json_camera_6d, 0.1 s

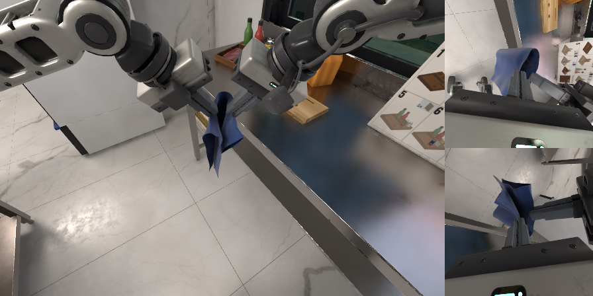R 23 -76 376, -52 33 79, -84 -36 -41, 2. L -25 -76 377, 53 32 79, 84 -36 -41, 2. Base. Head 0 49. Camera 473, 0 -66 -75
{"right": {"position": [0.023, -0.076, 0.376], "rotation": [-0.152, 0.873, -0.463, -0.839, -0.362, -0.406], "gripper": 0.002}, "left": {"position": [-0.025, -0.076, 0.377], "rotation": [-0.155, -0.874, 0.460, 0.836, -0.364, -0.410], "gripper": 0.002}, "base": [0.000, 0.000, 0.000], "head": [0.001, 0.851]}

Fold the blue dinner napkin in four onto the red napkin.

{"right": {"position": [0.024, -0.076, 0.376], "rotation": [-0.152, 0.873, -0.463, -0.838, -0.362, -0.408], "gripper": 0.000}, "left": {"position": [-0.024, -0.076, 0.377], "rotation": [-0.156, -0.874, 0.461, 0.837, -0.364, -0.408], "gripper": 0.001}, "base": [-0.005, 0.000, 0.047], "head": [0.003, 0.850]}
